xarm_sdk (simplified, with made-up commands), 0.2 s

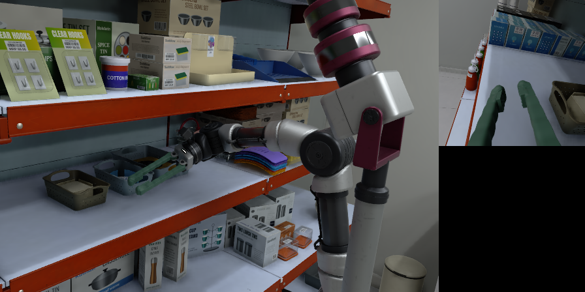R 501 246 1313, 17 92 -36, 91 0 42, 18. Camera -253 907 1691, 59 -77 -26, -78 -62 8
arm.set_servo_cartesian([500.8, 245.8, 1312.6, 130.9, -56.5, 133.6])
arm.set_gripper_position(162)

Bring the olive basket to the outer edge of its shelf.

arm.set_servo_cartesian([553.1, 259.2, 1312.6, 135.1, -60.0, 128.1])
